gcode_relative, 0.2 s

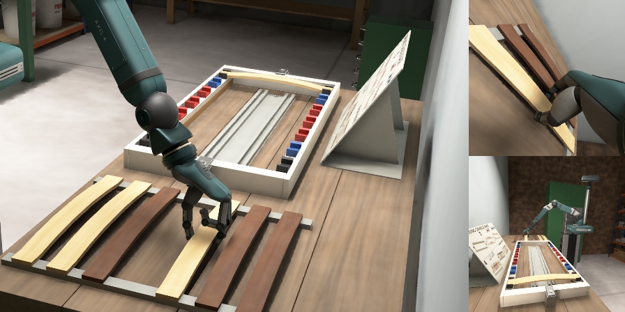R -163 -639 31, -26 0 -97, -1 -100 0, 20, tips 15 21 124, 15 70 125, 6 43 74. Base. Camera -1162 -934 649, 89 22 -40, 27 -96 7

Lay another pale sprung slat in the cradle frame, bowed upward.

G91 G1 X0.0 Y-0.2 Z9.8 A0.0 B0.0 C0.0 S4.7
M100 (thumb) 0.0 4.8 -2.1
M100 (index) -0.1 -4.6 -2.0
